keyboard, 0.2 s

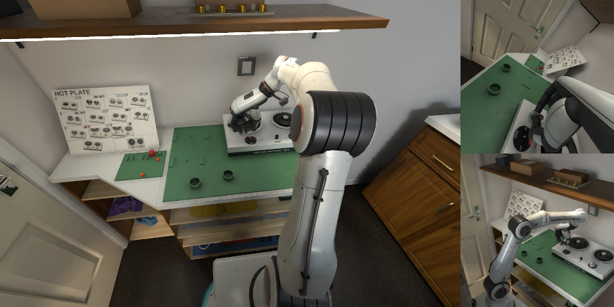R 54 496 614, -1 100 0, -100 -1 1, 0, tips 24 50 154, 27 76 156, 9 64 89, -15 60 79, -31 60 72. Base. Head -7 46. Camera 631, 0 72 70, 100 0 0

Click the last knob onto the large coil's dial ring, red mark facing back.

> d26 f7 w7 q5
